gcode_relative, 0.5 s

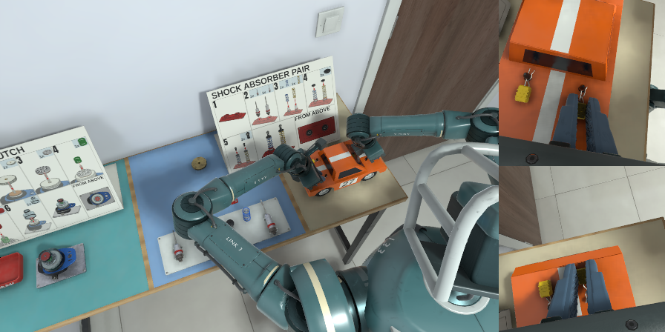R 490 -163 889, 5 -49 -87, -99 -11 1, 11. L 453 34 890, 6 -56 -82, -99 -11 0, 11. Base. Camera -38 327 1832, 53 -8 -85, -23 -97 -5

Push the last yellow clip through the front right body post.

T1 G91 G1 X-0.3 Y5.9 Z0.1 A0.0 B0.0 C0.0 S0.0
T2 G91 G1 X1.0 Y-6.4 Z0.3 A0.0 B0.0 C0.0 S0.0
